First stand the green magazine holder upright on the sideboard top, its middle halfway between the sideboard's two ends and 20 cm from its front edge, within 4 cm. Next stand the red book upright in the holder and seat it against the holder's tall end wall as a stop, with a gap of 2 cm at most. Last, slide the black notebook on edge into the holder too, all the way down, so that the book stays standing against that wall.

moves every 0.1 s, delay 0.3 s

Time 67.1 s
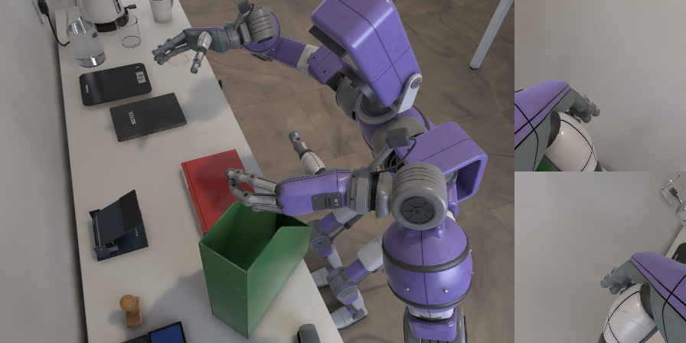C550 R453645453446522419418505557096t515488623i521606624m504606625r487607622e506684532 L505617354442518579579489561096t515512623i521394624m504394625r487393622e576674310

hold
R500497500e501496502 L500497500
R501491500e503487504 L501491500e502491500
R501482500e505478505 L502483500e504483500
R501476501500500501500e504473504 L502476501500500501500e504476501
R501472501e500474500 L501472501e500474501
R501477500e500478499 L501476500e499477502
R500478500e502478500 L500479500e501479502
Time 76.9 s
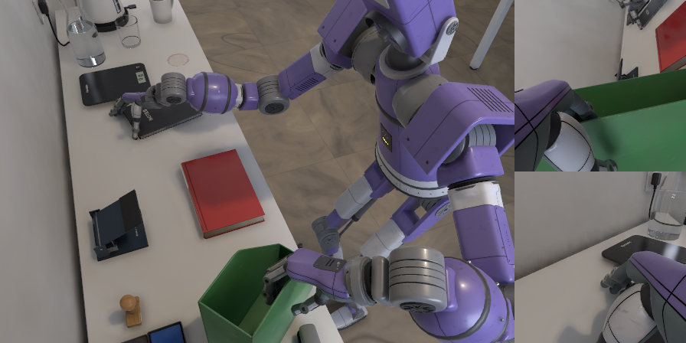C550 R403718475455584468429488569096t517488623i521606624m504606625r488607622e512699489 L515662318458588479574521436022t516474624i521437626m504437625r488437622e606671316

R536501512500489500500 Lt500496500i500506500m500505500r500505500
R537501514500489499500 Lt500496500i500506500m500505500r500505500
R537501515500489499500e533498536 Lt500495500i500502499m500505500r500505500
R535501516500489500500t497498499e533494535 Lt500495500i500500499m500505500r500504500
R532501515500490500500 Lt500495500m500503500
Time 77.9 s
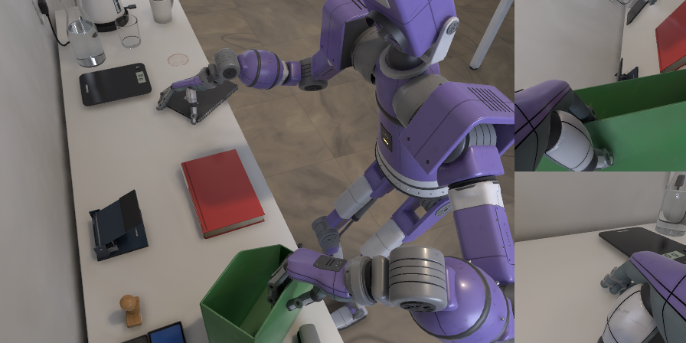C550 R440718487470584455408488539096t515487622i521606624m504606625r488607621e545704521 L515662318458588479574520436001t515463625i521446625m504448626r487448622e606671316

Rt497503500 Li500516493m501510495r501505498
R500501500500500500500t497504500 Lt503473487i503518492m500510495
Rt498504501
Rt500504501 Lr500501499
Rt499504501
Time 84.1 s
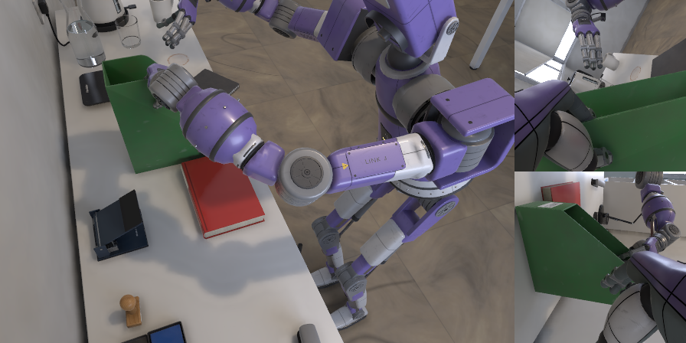C550 R436662509425553460543494410096t515488623i521606624m504606625r488607622e523668540 L442662437455587518507524403000t515462624i520447626m503449626r487450622e522646367

L525474507496492505500t500512500i501488500m500487500r501488500
L533470503499492503500t500515500i501484500m501487499r501485500
L538472496503493500500t500518500i501482500m501486499r500483500
L535488483512501496500t500518500i500482500m501484500r500482500
L527508473521510495500t500518500i500482500m500482501r500479500
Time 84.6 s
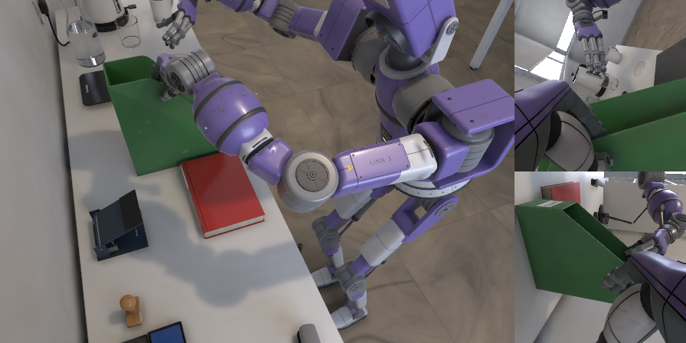C550 R436662509425553460543494410096t515488623i521606624m504606625r488607622e523668540 L448655439449585510514520403013t515468624i520440625m503441625r487442622e524642362

L517525471524517503500t500518500i500483500m500480501r500483500
L510533475523517514500t500517500i500484500m500479500r500481500
L505538477521510522500t500517499i500486500m500479500r500481499
L501542475520501527500e546578496
L501548470515492529500i500493499r500492499
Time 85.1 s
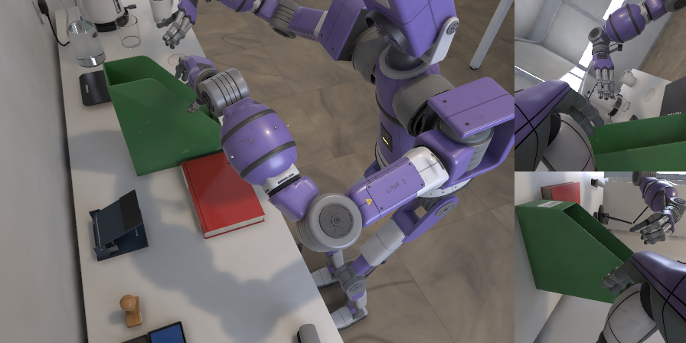C550 R436662509425553460543494410096t515488623i521606624m504606625r488607622e523668540 L464652431451580534507542410068t515496624i521411625m504415626r488413622e534654345

L502551468508485529500
L506549468496482526500
L509546469485482521500
L506533475480484510500e527496478
L502523483482486500500e508478470
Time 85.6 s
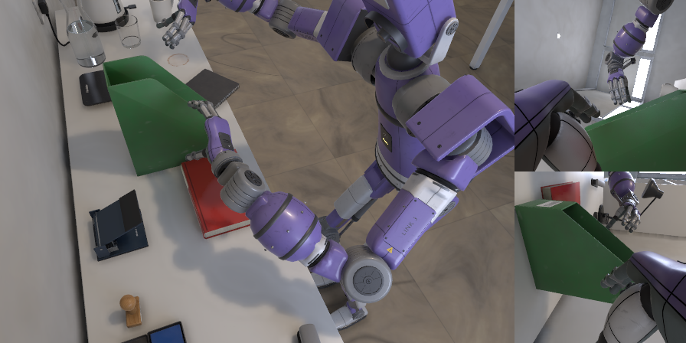C550 R436662509425553460543494410096t515488623i521606624m504606625r488607622e523668540 L466672418422538549481562423096t515512623i521396625m504394626r487394621e558692344

L500517488484488497500e503484481
L497518491484488491500e498504505
L490519492484486481500
L483519491487485473500
L479517493492486470500
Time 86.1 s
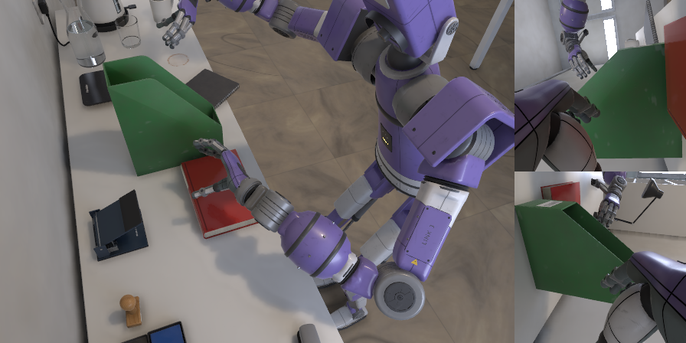C550 R436662509425553460543494410096t515488623i521606624m504606625r488607622e523668540 L468689405407533515496533406096t515512623i521396625m504394626r487393621e572694336

L479516497496488472500
L480515501499489476500
L482512502500491481500
L485509502501493486500
L491506501501496492500
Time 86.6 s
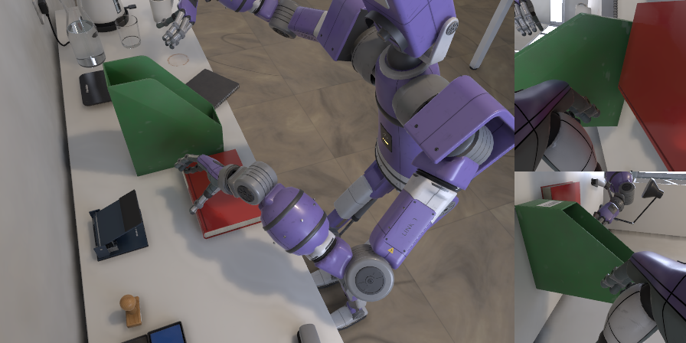C550 R436662509425553460543494410096t515488623i521606624m504606625r488607622e523668540 L460701401433573486529508405096t515512623i521396625m504394626r487393621e553692349

L497503501
hold
L501500500500500500500
L500500500
L499508502
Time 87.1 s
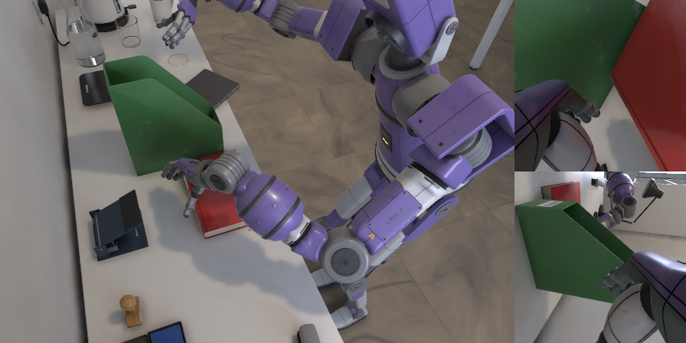C550 R436662509425553460543494410096t515488623i521606624m504606625r488607622e523668540 L455705401449584482539504408096t515512623i521396625m504394626r487393621e547689353

L497520506500499500500
L501529509
L506528510500498500500
L517520504500493500500
L529509497500487500500
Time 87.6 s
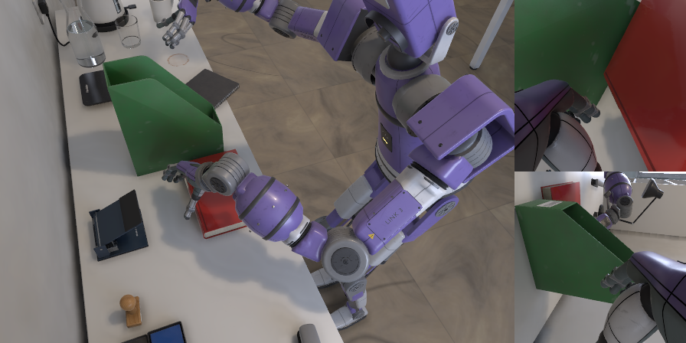C550 R436662509425553460543494410096t515488623i521606624m504606625r488607622e523668540 L455711403449584481540503408096t515512623i521396625m504394626r487393621e548692355

L538505493500482500500t504500500
L540504493499480500500i502498499
L540503494499479500500t507501500
L540503497500480500500t508502500
L535502499501482500500t509502500i501496499
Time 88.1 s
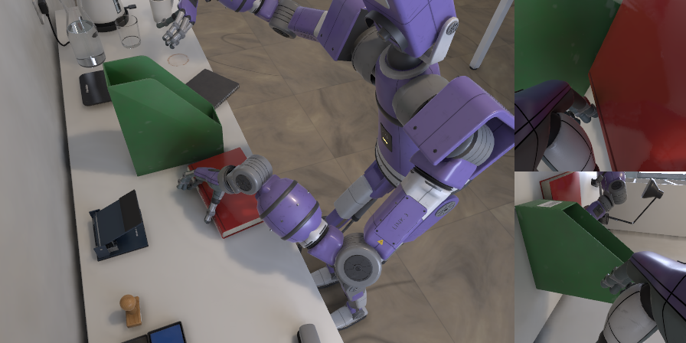C550 R436662509425553460543494410096t515488623i521606624m504606625r488607622e523668540 L467716403453584472557504418096t510511623i520396625m504394626r487393621e556699355

L529502501501485500500t509502500i501495498
L518502501500490500500t510501500
Lt509501500i500498499
Lt509500500
hold
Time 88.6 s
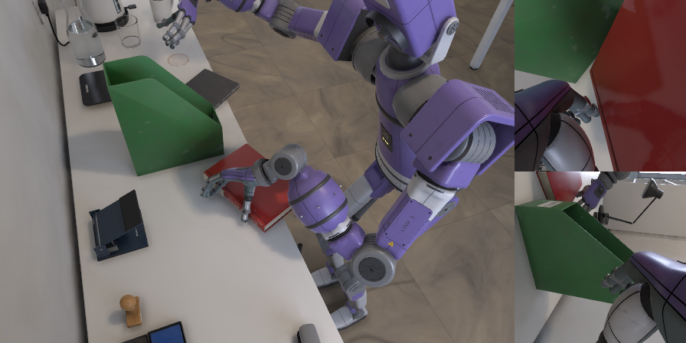C550 R436662509425553460543494410096t515488623i521606624m504606625r488607622e523668540 L485716402464584458579504439096t513513622i522396625m504394626r487393621e568708361

Lt509500500
Lt508500500
L501503500t507499500
Lt507498500
Lt507496501
Lt507496501
Lt504496501
Lt502496501
L500502501t503496501
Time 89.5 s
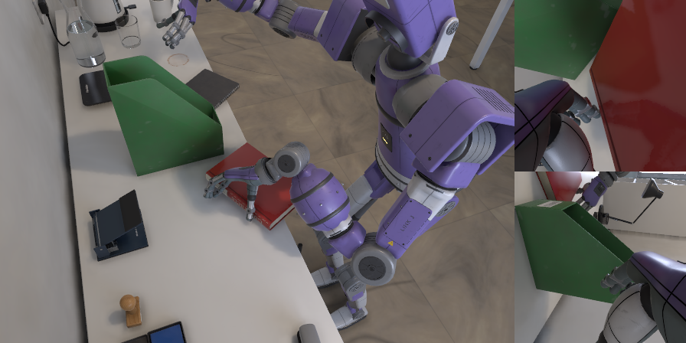C550 R436662509425553460543494410096t515488623i521606624m504606625r488607622e523668540 L485716401465584458580503440096t517513622i521398625m504394626r487393621e568709361

Lt498496501
Lt502497501
Lt498497501
Lt500498500
Lt504498500
Lt504499500
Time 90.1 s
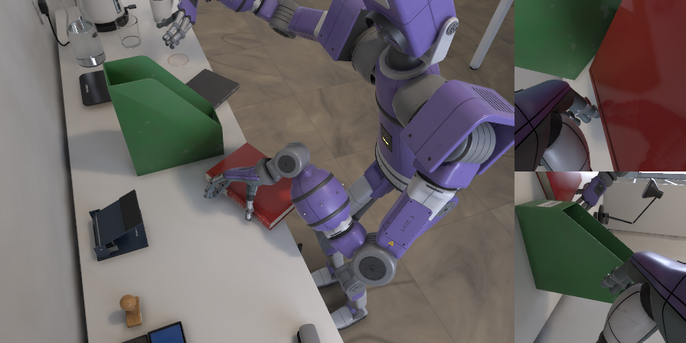C550 R436662509425553460543494410096t515488623i521606624m504606625r488607622e523668540 L485716402465584458580503440096t514510623i521398625m504394626r487393621e569709361

Lt500499500
Lt503500500
hold
Lt502500501
Lt501499500
Lt498499500
Lt503500500
Lt503500500
Lt497501501
Lt501502500
Lt501503500
Lt505503499
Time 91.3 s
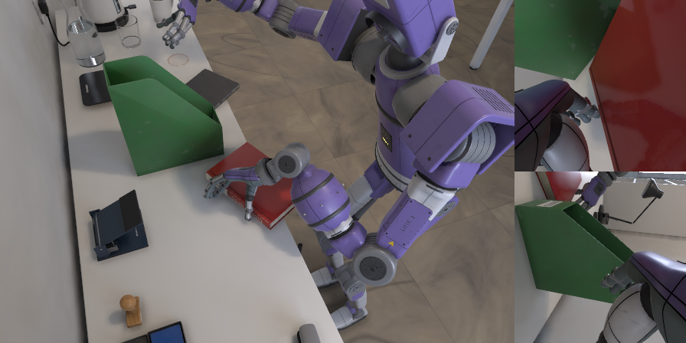C550 R436662509425553460543494410096t515488623i521606624m504606625r488607622e523668540 L485717402465584458580504440096t516509623i521398625m504394626r487393621e569709361

Le496495492
Lt505503499e489485479
L500500500500500500500t503502499e484478471
Le483475471
Le483474474
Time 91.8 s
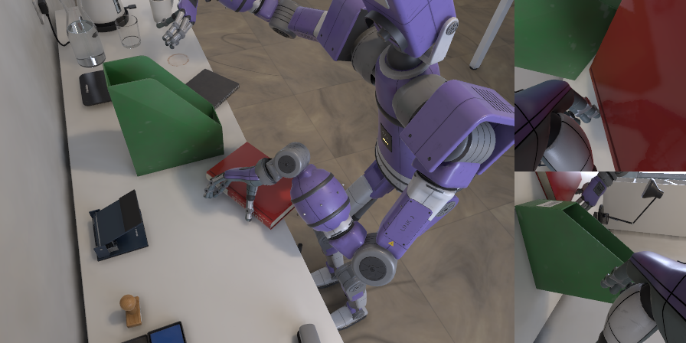C550 R436662509425553460543494410096t515488623i521606624m504606625r488607622e523668540 L485717402465584458580503440096t516511623i521398625m504394626r487393621e568708360

Lt501501499e483472476
L500497499501500501500t498492503i500502500m500503500r500504500e485473479
L499485497503500504500t497485503i500507500m500509500r500509500e492480483
L500473496506500508500t497484503i500509500m500511500r500512500
L507466495510499513500t498489500i500507499m500511500r500512500
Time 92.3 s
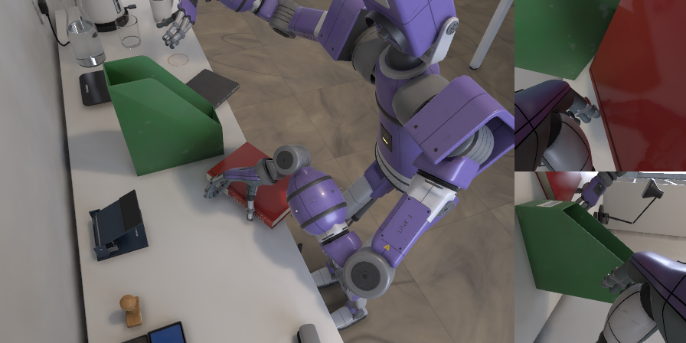C550 R436662509425553460543494410096t515488623i521606624m504606625r488607622e523668540 L485717402465584458580503440096t518513622i521398625m504394626r487394621e558692344

L515469496512499516500t499493499i500508499m500511500r500512500
L519479495514499519500t500501500i500501500m500501500r500505500
L518490494514498520500t501487500i500509500m500505500r500505500
L513496493514498520500t500497500i500504500m500504500r500502500
L510497492514499520500t500493500m500503500
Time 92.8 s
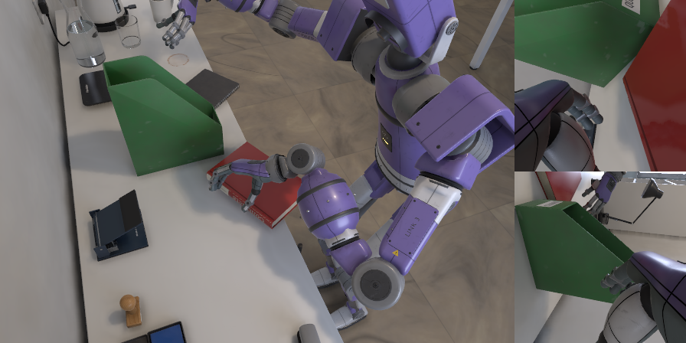C550 R436662509425553460543494410096t515488623i521606624m504606625r488607622e523668540 L488703400448580470577529443069t515494624i521411625m504410626r488411621e569692336

L514497493514499520500t501482497i500511499m500508499e552509498
L521498495514499520500t500503500i500499500m500502500
L530498499513499520500t500507500
L539499503513499520500e566512520
L547501508511499517500e561504520
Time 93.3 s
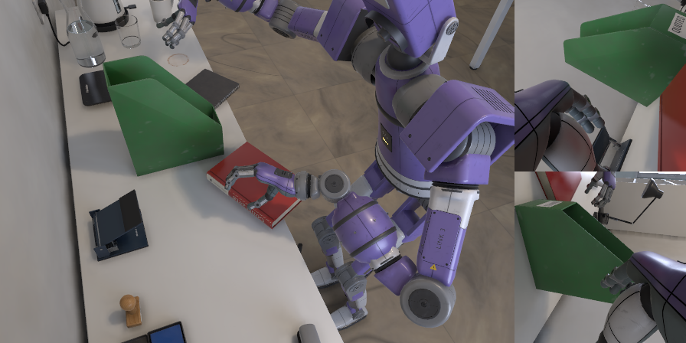C550 R436662509425553460543494410096t515488623i521606624m504606625r488607622e523668540 L495699397423562487561567458047t516480624i521421625m504416625r488414621e596698334

L553503512509499514500e553496514
L555504516508499512500e540491508
L552507516507499510500
L541518513509499513500
L530530509512498517500
